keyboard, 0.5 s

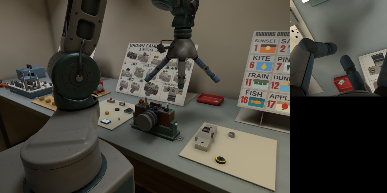R 126 198 661, 1 100 1, 15 -1 99, 15, tips 0 -17 157, 124 0 138, 0 17 157, -124 0 138. Base. Camera 350, -1 35 94, 100 3 0

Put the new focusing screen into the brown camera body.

> a132 r1 s28 e14
